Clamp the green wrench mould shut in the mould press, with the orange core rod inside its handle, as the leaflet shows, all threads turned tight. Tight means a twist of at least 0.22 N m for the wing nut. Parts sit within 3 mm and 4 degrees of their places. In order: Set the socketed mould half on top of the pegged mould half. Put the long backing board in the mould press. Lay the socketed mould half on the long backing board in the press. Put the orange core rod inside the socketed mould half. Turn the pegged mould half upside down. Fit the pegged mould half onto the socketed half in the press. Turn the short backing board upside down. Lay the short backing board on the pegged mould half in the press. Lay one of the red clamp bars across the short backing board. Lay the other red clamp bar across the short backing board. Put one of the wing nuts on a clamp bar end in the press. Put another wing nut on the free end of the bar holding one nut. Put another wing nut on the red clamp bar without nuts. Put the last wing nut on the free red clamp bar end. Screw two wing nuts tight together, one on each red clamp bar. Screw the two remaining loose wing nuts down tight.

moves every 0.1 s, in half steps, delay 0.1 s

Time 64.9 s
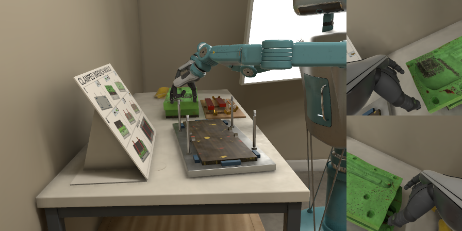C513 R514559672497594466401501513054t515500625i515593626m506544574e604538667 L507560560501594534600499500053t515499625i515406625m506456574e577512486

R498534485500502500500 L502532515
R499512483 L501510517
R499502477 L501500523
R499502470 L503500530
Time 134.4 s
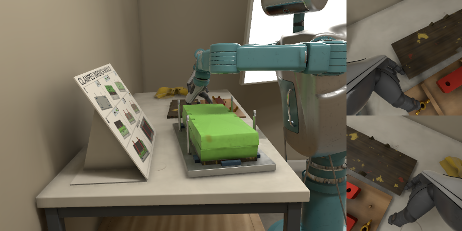C513 R534573671539585463411544507052t515502625i513593626m506544573e605519668 L528573573545584531589455494052t515500624i514410626m506456575e537514484

R500510481 L504506516i502495499
R500510481 L504506516
R499506483496496499500i504501500 L504502516502502499500i505495500
R499500483496494501500 L504494514504504501500i505494500
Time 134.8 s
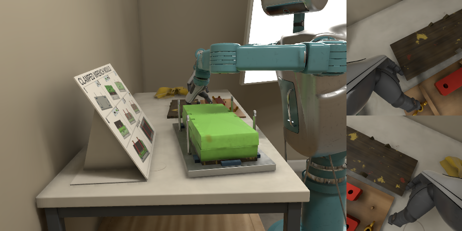C513 R534573669538585464411544510053t515502625i511595625m506544573e607519669 L527573574544584531589455496052t515500624i512410625m506456575e538514486

R498490485494494505500 L504486514505504506500i506493501
R498480485496494507500 L507478512506504508500i507497501
R500472485497494510500 L507470511505506510500i508500501
R500468487496494513500 L505466510507506512500i509503502
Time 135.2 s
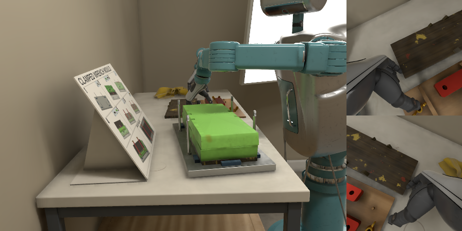C513 R534571669536586464410541510055t515502625i511599624m506544573e609518669 L527571575541586531591458497057t515499624i511400624m506456575e538512486

R497462489497492518500 L505460512507506517500i509504502
R495452488497492522500 L503452511506506521500i508505502e504462499
R491446487496494520500 L498444512505506518500i508506503e506460502
R485444487496494513500 L495442511505506512500i509508503e505468497
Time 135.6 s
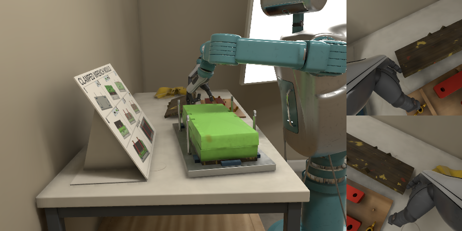C513 R534564669525590465405530510055t515502625i511599624m506544573e615516670 L527564575530590532595470497057t515499624i511399623m506456575e538505485

R476446489 L486446512i509509503e504476499
R473448487 L479446513i509511502
R473448487 L481448513i509510502
R477450487e466488496 L486448512i510509502
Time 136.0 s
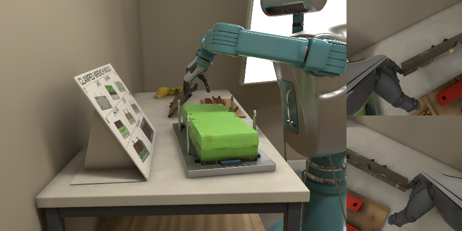C513 R530553669520591465404526511055t515502625i511599624m506544573e613516670 L523553575525591532597474497054t515499624i512404625m506456575e539499485

R494456486495492494500e472484496 L505454512504508493500
R517464484496492486500 L526462510505508485500i510506502
R535472481494492477500 L543470511505508478500i510505501
R543476482493492475500 L551474510504508474500i511504501
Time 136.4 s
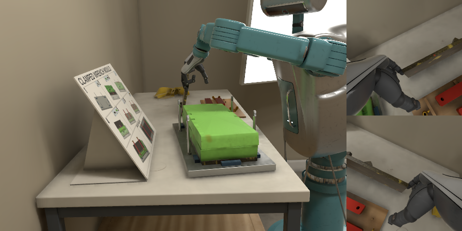C513 R530544670525590465405531511055t515502625i511600624m506544573e608513669 L523544575531590531595469497052t515499624i513409626m506456575e540497486

R541480483494492477500 L549478511503506476500
R532484483494490479500 L543482511504506480500
R520490483494490486500 L529486513506508487500i510504501
R507494483 L515492513506508494500
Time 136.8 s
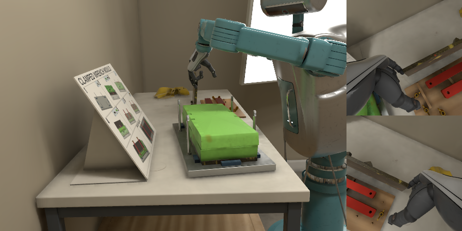C513 R539540669540584463412547511056t515502625i510601624m506544573e607512669 L532540574545584530588453498053t515499624i515408625m506456575e540496486

hold
hold
R498498485 L506496514i510505502
R494508486 L502508513
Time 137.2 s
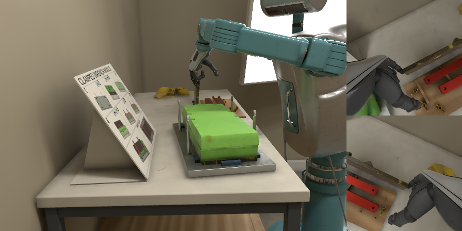C513 R540540669543583463414549511056t515502625i510602623m506544573e606512669 L533540574548583530587451498053t515499624i515407625m506456575e540497486

R488520486 L498520514e498510501
R477526487 L485524514
R467524486 L474520515
R456518486494492505500 L466516517508506502500i510505501
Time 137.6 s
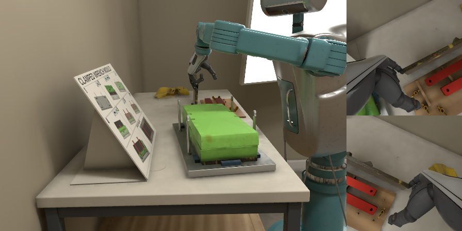C513 R538544669543583463414550511056t515502625i510602623m506544573e605512668 L531544574548583530587451498053t515499624i515407626m506456575e540498486

R449518489495490509500 L459518519506508506500
R449522489495490515500 L458522521508508515500
R454530488496490520500 L464528520508508521500i509500500
R460534488497490524500 L471534520508508523500i509500500
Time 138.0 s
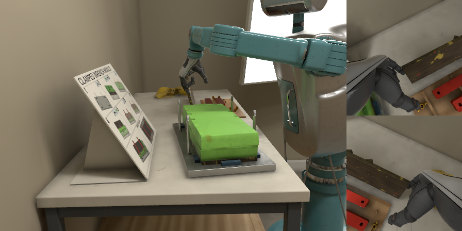C513 R528547670537586464410543511056t515502625i511600624m506544573e599513667 L520547574542586530590457498051t515499624i516410626m506456575e539501488

R462538486498492527500 L473540519507508525500i509500500
R465540485498492527500 L478540518508508523500
R467540486497490522500 L478540518509508519500e498516501
R467542486497490516500 L478542516508508515500i508505502
